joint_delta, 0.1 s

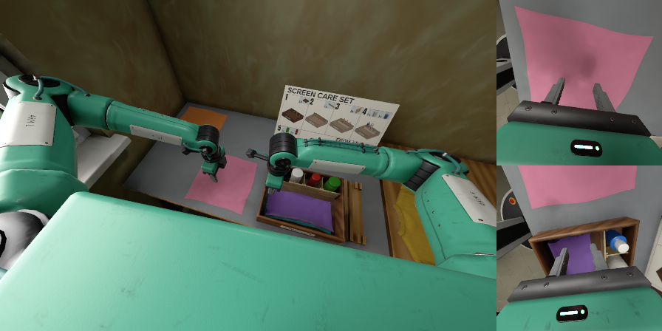R joints 67 23 -88 120 68 -94 10, 400 -20 104, -1 0 -100, 100 -7 -1, 43. L joints 86 48 -116 122 -109 67 -17, 437 209 51, -1 -1 -100, 100 -8 -1, 57. Torso joints 658. Base. Head 12 57. Camera 123 15 655, 53 11 -84, 20 -98 0

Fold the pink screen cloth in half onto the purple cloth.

R501423500427495497508503 L511548496502510503450492 B500500500 E500500
